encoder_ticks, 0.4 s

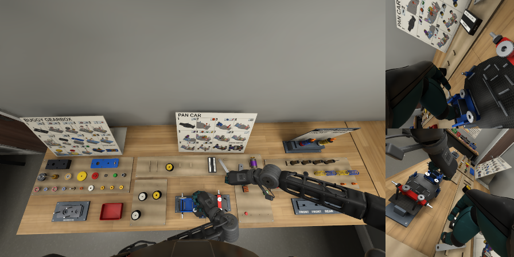R joints 28 74 -86 123 76 -27 -55, 223 -205 112, 0 0 -100, -1 100 0, 17, tips 15 25 124, 15 70 125, 7 44 74, -10 40 66. L joints -16 -5 -73 84 -57 -114 67, 120 -13 80, -18 59 -79, -97 -25 3, 28, tips 15 -17 125, 15 -77 126, 6 -43 74, -10 -40 66. Torso joints 657. Base. Head 0 69. Camera 216 0 887, 36 0 -93, 0 -100 0
2368,2895,1072,3446,2913,1742,1422,17,15,25,124,15,70,125,7,44,74,-10,40,66,1870,1996,1219,3009,1398,752,2814,28,15,-17,125,15,-77,126,6,-43,74,-10,-40,66,657,0,0,2048,2047,2831

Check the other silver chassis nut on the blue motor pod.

2368,2894,1071,3446,2913,1742,1422,17,15,24,124,15,70,125,6,44,74,-10,40,66,1877,1977,1248,2991,1422,738,2856,28,15,-17,125,15,-77,125,6,-43,74,-10,-40,66,657,0,0,2048,2045,2831
